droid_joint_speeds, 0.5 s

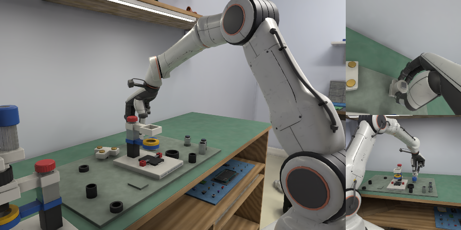R joints 2 27 83 -3 38 -20, 788 13 86, 0 0 -100, 100 7 0, 31, tips 22 41 176, 34 94 178, 8 93 178, -14 57 91, -30 56 82. Torso joints 328. Base. Camera -117 462 359, 80 -56 -21, -57 -82 1

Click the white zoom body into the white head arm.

[-0.02, -0.10, -0.08, -0.17, 0.20, 0.12, 0.88, 0.001, 0.010, -0.005, -0.002, -0.009, -0.004, -0.001, -0.009, -0.005, -0.001, 0.002, -0.013, -0.001, 0.004, -0.010, 0.000, 0.000, 0.000, 0.000]
